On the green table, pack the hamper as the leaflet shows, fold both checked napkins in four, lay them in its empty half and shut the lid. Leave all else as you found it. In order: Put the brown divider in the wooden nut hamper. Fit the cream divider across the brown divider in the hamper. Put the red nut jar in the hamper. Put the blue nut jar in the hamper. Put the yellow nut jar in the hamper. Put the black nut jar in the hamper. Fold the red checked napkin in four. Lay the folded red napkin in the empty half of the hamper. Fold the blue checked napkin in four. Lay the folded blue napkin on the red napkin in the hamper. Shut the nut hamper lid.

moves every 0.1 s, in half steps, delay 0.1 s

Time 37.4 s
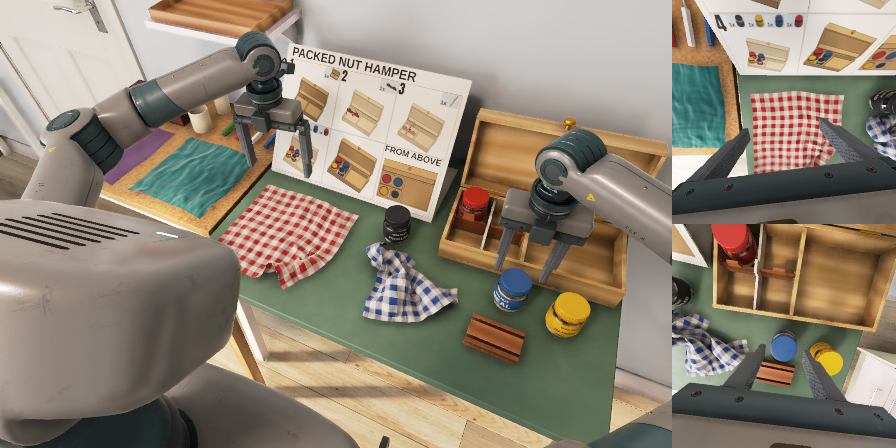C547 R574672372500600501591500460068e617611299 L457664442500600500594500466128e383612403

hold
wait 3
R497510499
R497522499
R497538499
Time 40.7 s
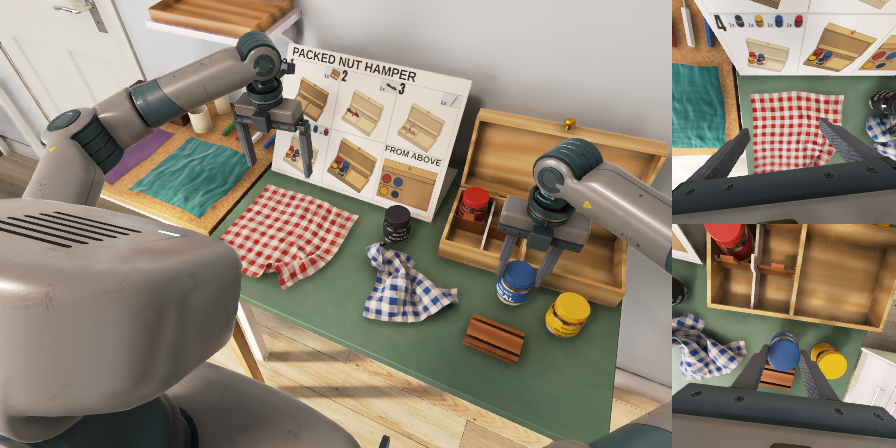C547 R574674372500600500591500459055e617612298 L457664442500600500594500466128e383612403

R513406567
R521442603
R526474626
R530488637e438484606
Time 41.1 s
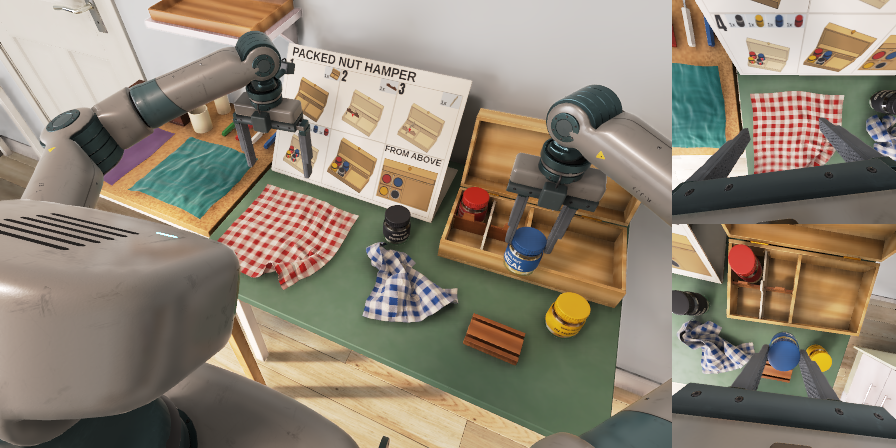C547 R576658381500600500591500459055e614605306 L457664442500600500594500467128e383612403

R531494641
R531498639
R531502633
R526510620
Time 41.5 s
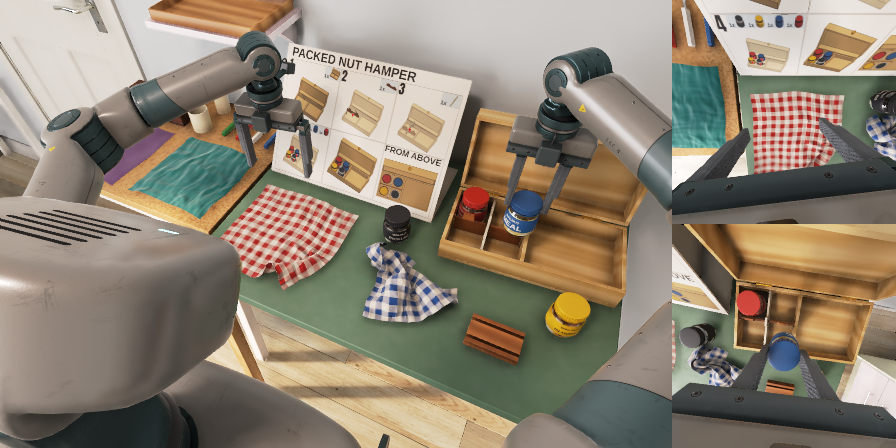C547 R581657403499600499591500459055e604603322 L457664442500600500594500466128e383612403

R520522588
R512530551
R507526521
hold
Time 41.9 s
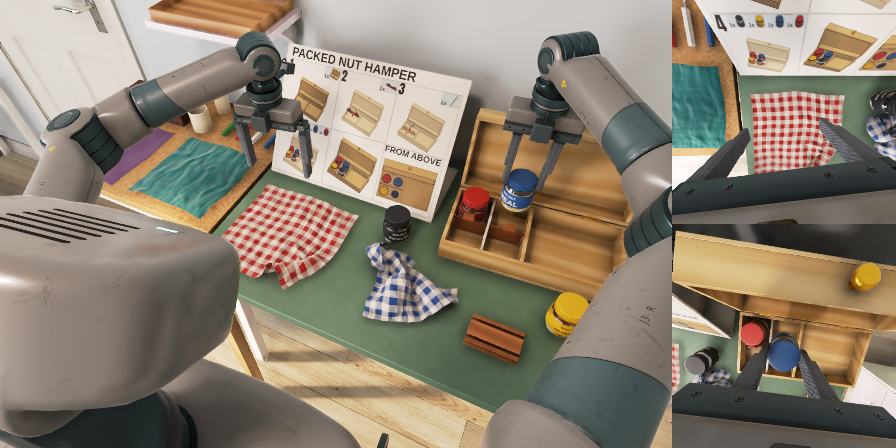C547 R584660419500600499591500459055e593603334 L457664442500600500594500466128e383612403

hold
hold
hold
R499498498
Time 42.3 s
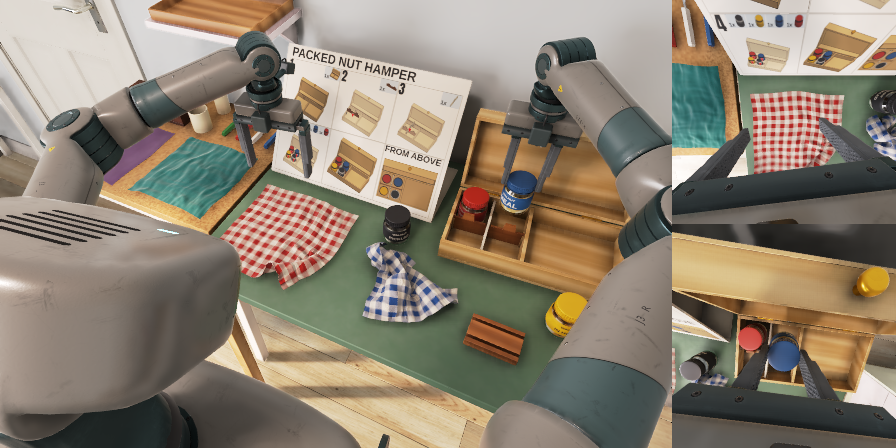C547 R585662420500600500591500459055e593604335 L457664442500600500594500466128e382612403

hold
hold
R499516498
R501536497
R501564497
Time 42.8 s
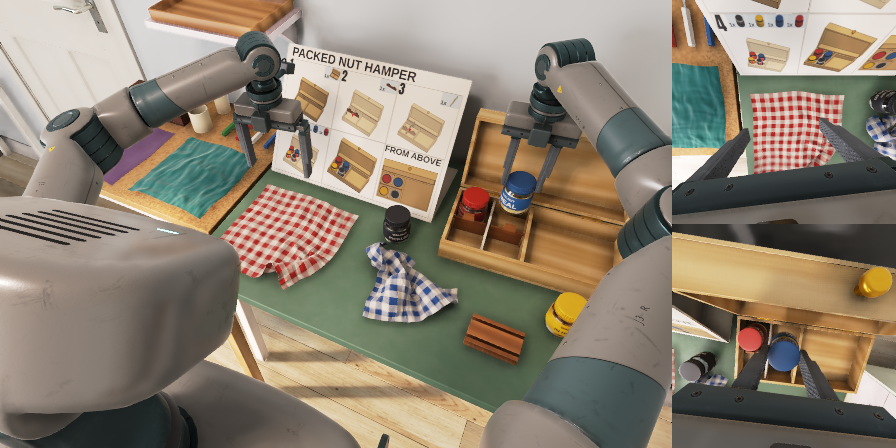C547 R585663420500600500591500459055e592604335 L457664442500600500594500466128e382612403

R501578497
R501574497
R499562498
R499544498
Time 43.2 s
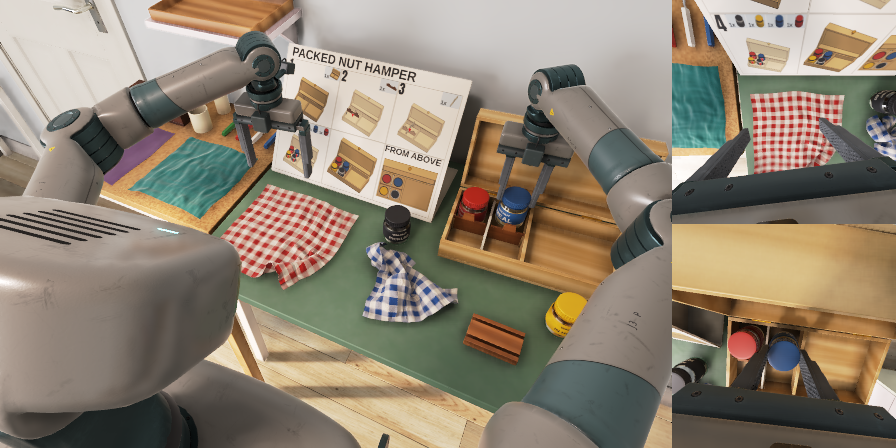C547 R585675420500600500591500459055e593610335 L457664442500600500594500466128e383612403

R499534496
R499520498
hold
hold
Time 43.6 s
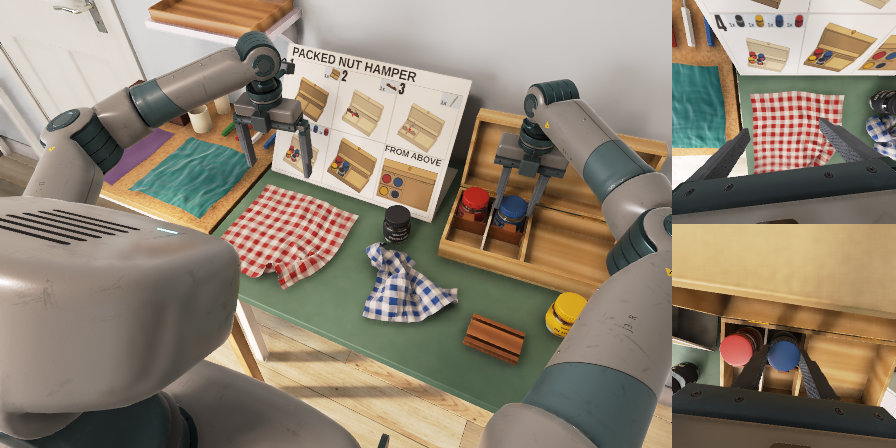C547 R585681420500600500591500459055e593614334 L457664442500600500594500466128e383612403

hold
R499502498500500500513
hold
hold
hold
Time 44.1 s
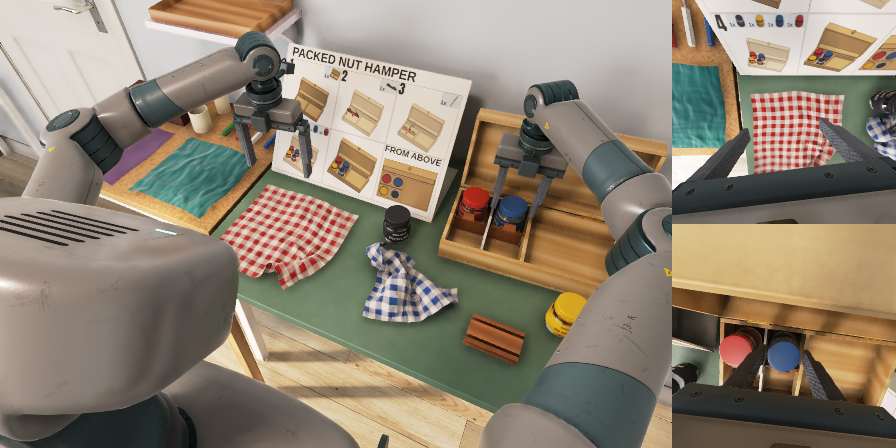C547 R585681420500600500591500459068e592614335 L457664442500600500594500466128e383612403

R499494496
R499480496
R500464494
R503448472
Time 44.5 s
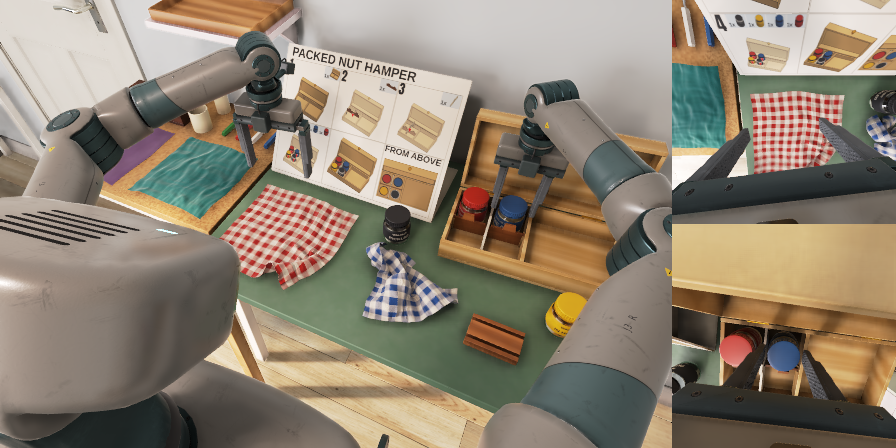C547 R585680420500600500591500459068e592614334 L457664442500600500594500466128e383612403

R507444445
R515456411
R517474385
R520490367
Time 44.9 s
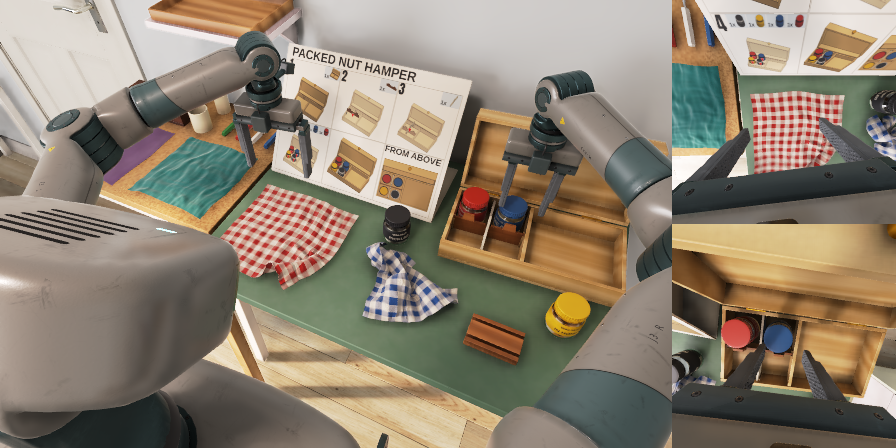C547 R587673411501600500591500459068e598610328 L457664442500600500594500466128e382612403

R522496360
R521500358
R521500358
R521500358
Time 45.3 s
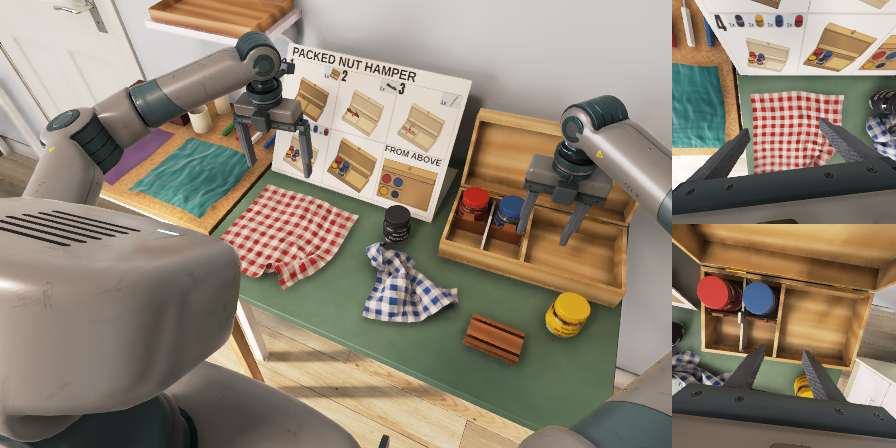C547 R590672390501600501591500459068e611611310 L457664442500600500594500466128e383612403

R520500361
R519500365
R517500377
R514500401
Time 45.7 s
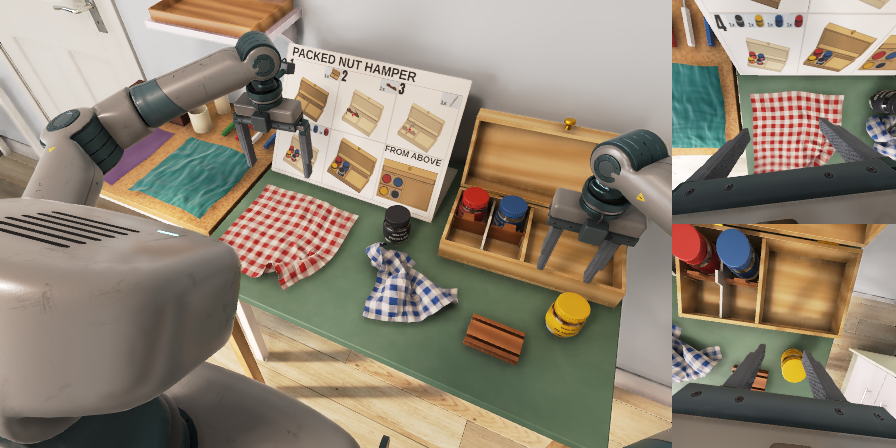C547 R594672369501600501591500459068e620611290 L457664442500600500594500466128e383612403

R510498427
R505498456
hold
hold
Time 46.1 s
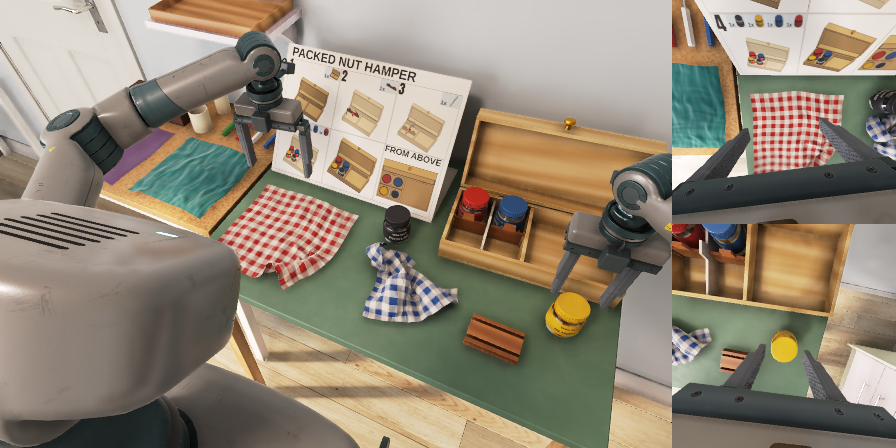C547 R596672358500600501591500459068e623611277 L457664442500600500594500466128e383612403

hold
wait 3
R497510499500498500500e499516504
R497524499e498520507
R497540499
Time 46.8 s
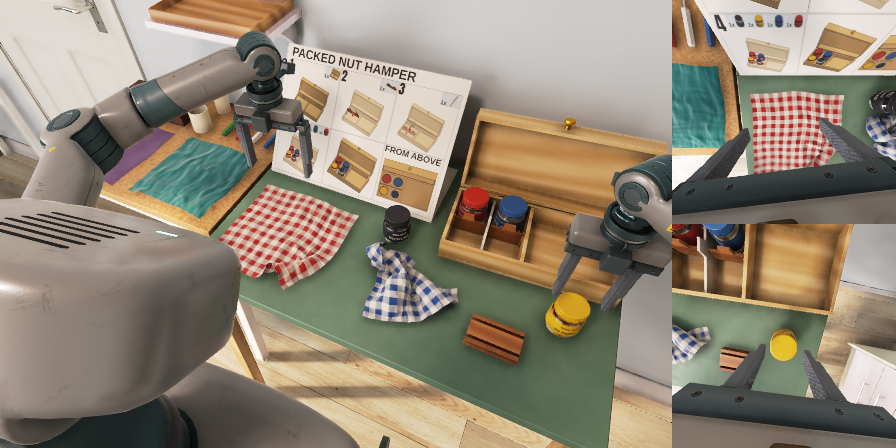C547 R596673357500600500591500459068e623611277 L457664442500600500594500466128e383612403

R497546499
R497546499
R497538499
R497524499
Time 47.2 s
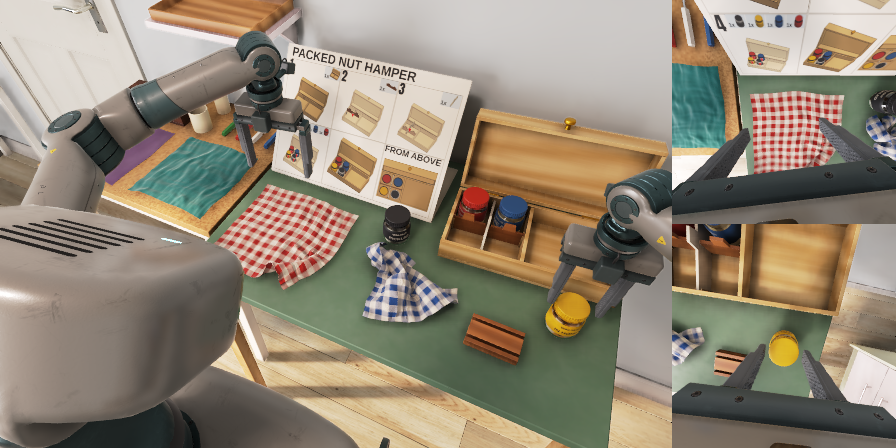C547 R596680357500600500592500460068e623615277 L457664442500600500594500466128e383612403

hold
hold
hold
hold
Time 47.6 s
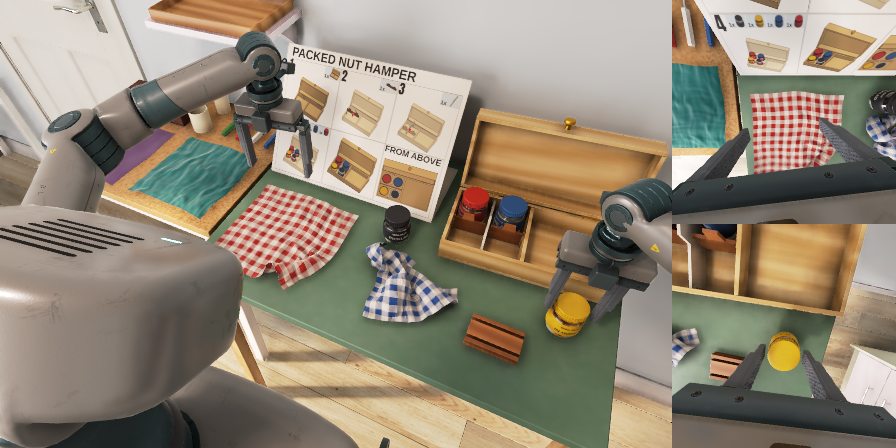C547 R596683357500600500592500460068e623616277 L457664442500600500594500466128e383612403

R499498498500500500460
R499498498500500500460
R499498498500500500460
R497498499500500500490
R497488499500500500490
R497470499500500500490
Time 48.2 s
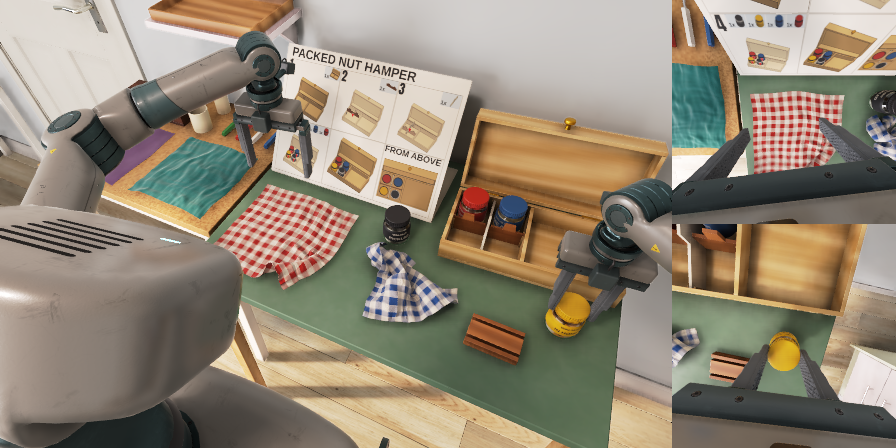C547 R596683357500600500592500460055e623616276 L457664442500600500594500467128e383612403

R498438501
R498404501
R492380507
R482372521
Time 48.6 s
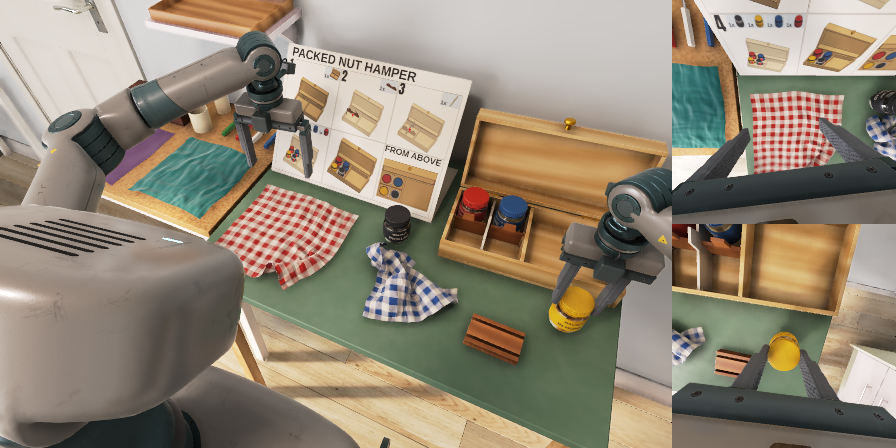C547 R596676357500600500592500460055e623614277 L457664442500600500594500466128e383612403

R462392546e486460574
R441428576e473470604 Le504502501
R423462601e462480624
R413484614
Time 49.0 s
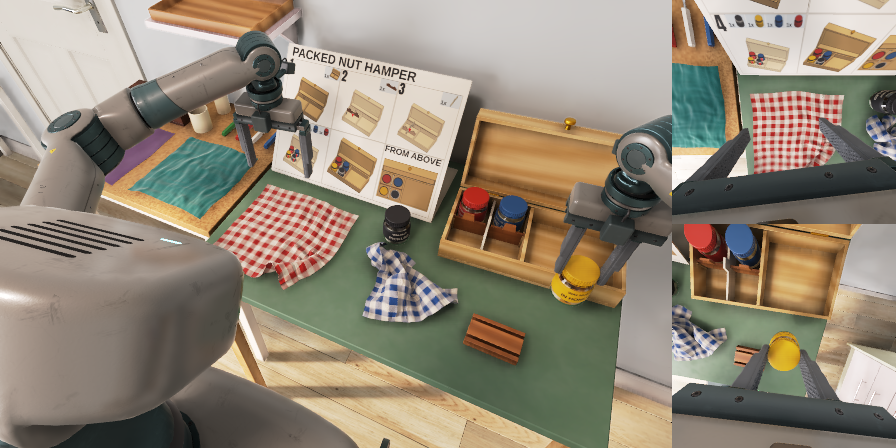C547 R591659363499600500592500460055e621608285 L457664442500600500594500467128e383612403

R411492619
R409494620
R409496620
R409496620
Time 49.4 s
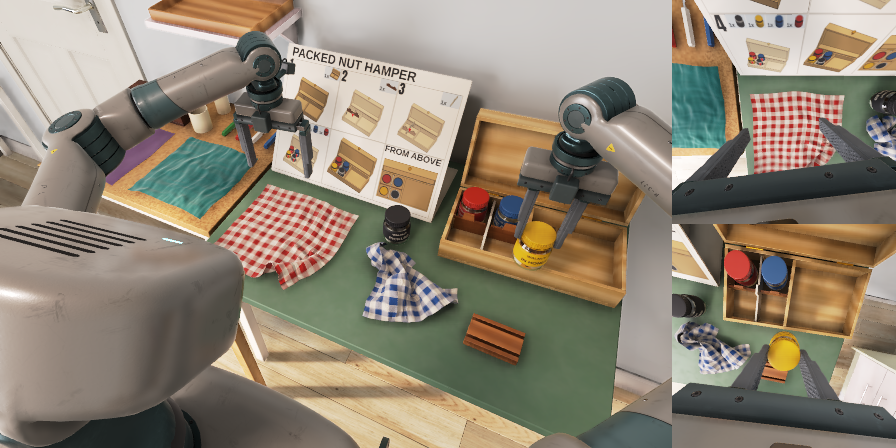C547 R578657382500600499592500460055e613606306 L457664442500600500594500466128e383613403

R412500617
R416504611
R430514590
R454526559
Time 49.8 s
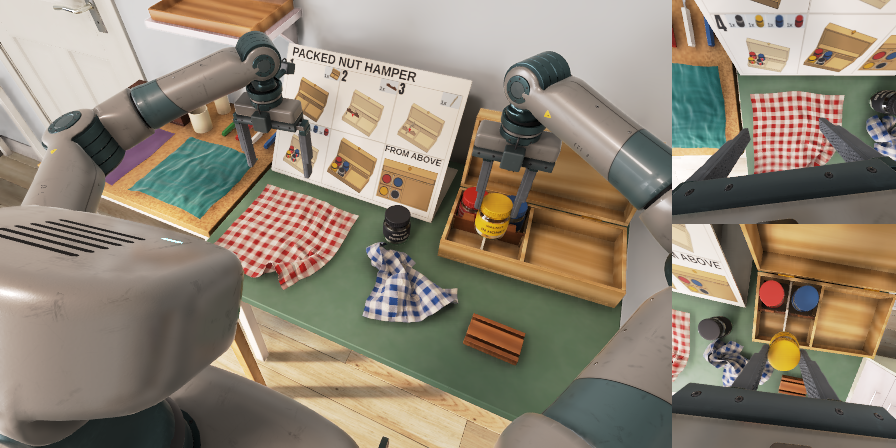C547 R564658401500600499592500460055e601606326 L457664442500600500594500466128e383613403

R476530529
hold
hold
hold
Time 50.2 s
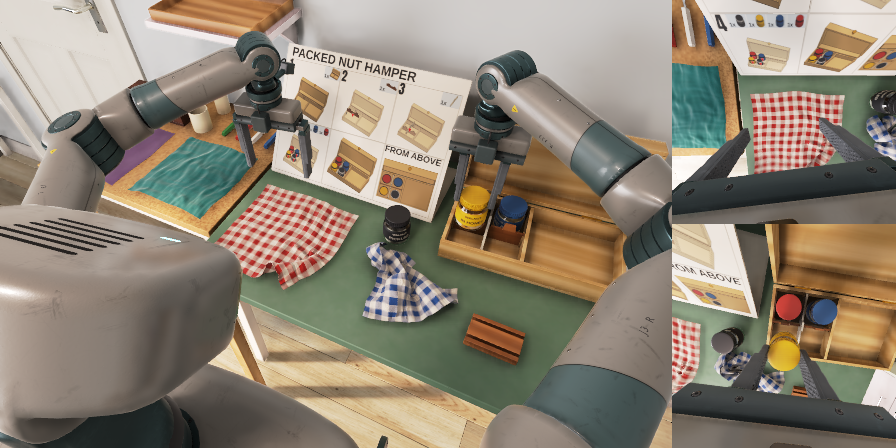C547 R558662409500600500592500460055e595608332 L457664442500600500594500466128e383613403

hold
hold
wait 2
R499516498
R499538498
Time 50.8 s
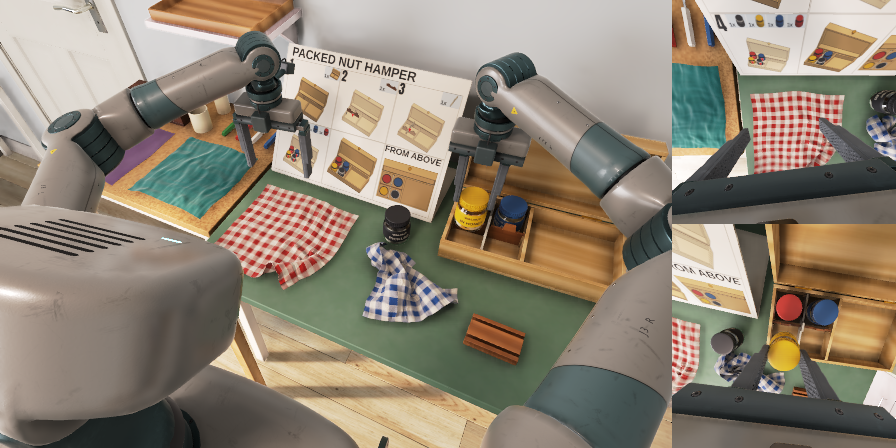C547 R558662409500600500592500460055e595608332 L457664442500600500594500467128e383613403

R499564496
R499578496
R499574496
R499562498
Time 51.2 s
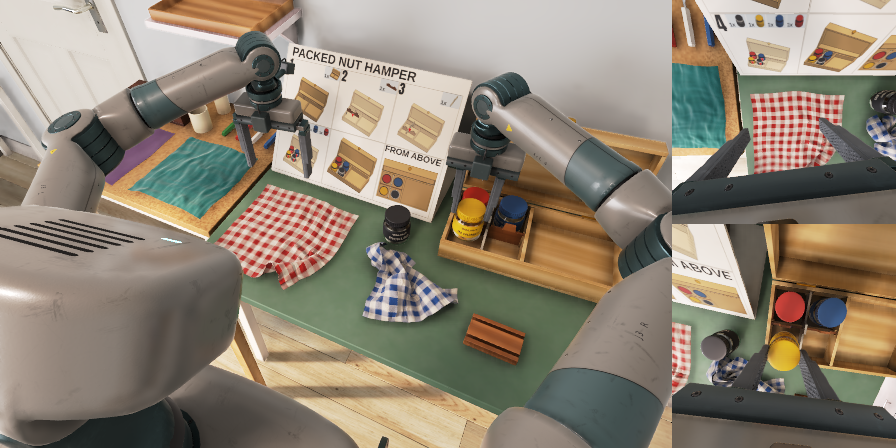C547 R558672409500600500592500460055e595612332 L457664442500600500594500466128e383613403

R499546498
R499534498
R499520496
R499508498
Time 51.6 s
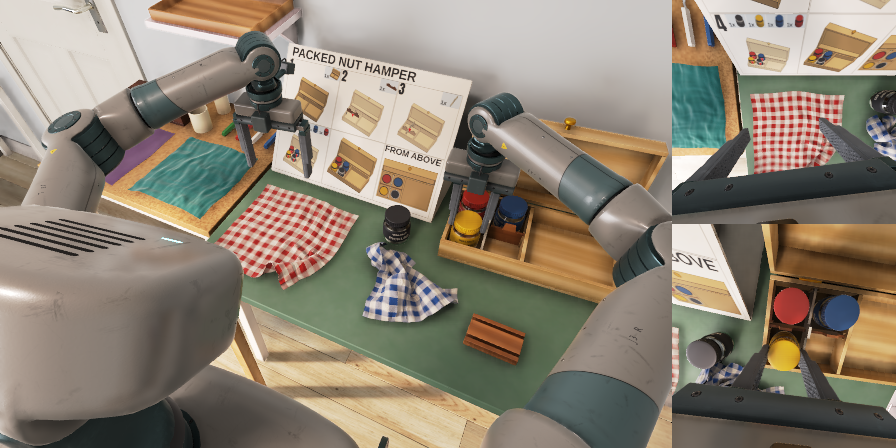C547 R558680409500600500592500460055e595617332 L457664442500600500594500466128e383613403

hold
hold
R499500498500500500513
hold
hold
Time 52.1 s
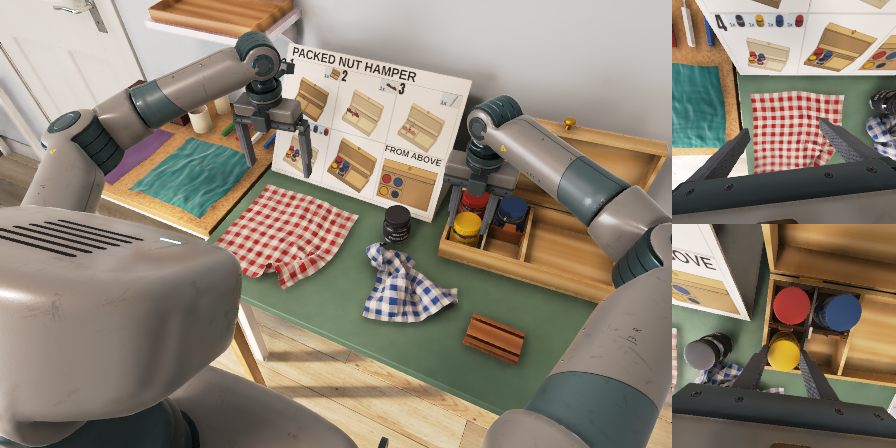C547 R558681409500600500592500460060e595618332 L457664442500600500594500467128e383613403

hold
R499490498
R499476498
R490458501
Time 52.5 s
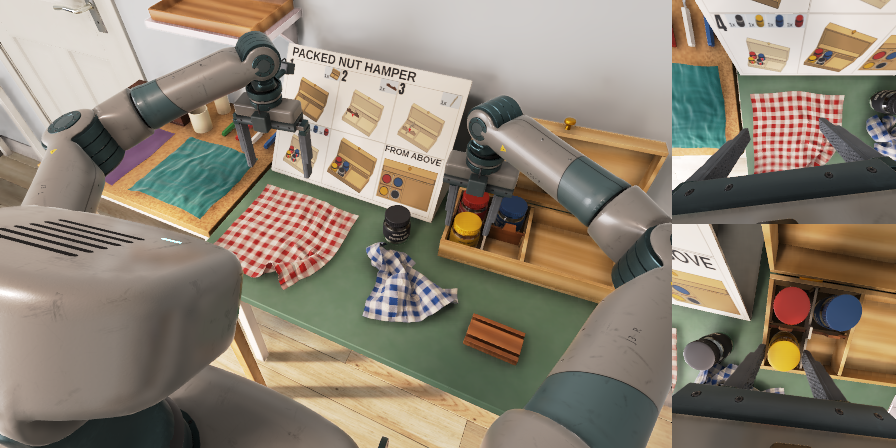C547 R558681409500600500592500460068e595618332 L457664442500600500594500466128e383613403

R470444505
R441446513
R409464519
R388482526
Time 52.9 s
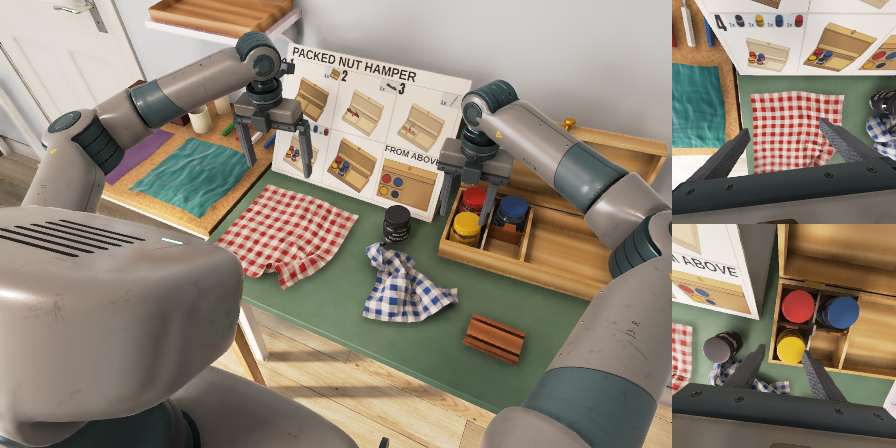C547 R553673410500600500592500460068e593614334 L457664442500600500594500466128e383613403

R377494529
R378498527
R384500525
R402500521502502499500
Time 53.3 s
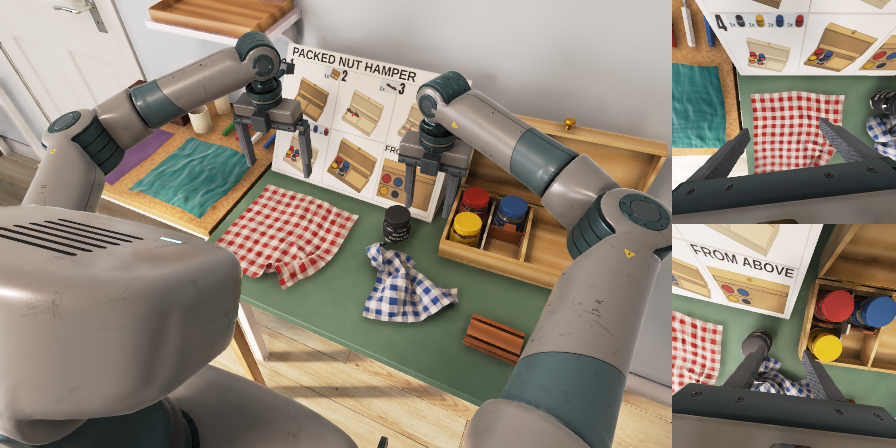C547 R534672415500600500592500460068e583613343 L457664442500600500594500466128e383613403

R425500516
R452500509
R474498504
hold
